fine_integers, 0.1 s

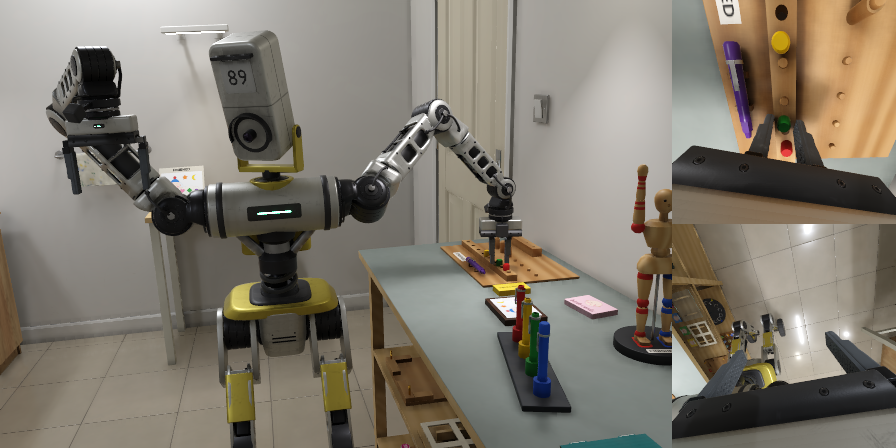R 282 -289 398, 0 0 -100, 0 -100 0, 110. L -130 625 44, 0 0 -100, 26 97 0, 28. Base. Camera 1336 -9 559, -96 11 -24, 13 99 -5
28197,-28881,39762,-31415,27,-17,11000,-12978,62493,4425,4118,31106,-13,2833,0,0,0

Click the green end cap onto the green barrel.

28201,-28884,39756,-31416,27,-16,11000,-12976,62488,4522,4119,31112,2,33,-14,0,0
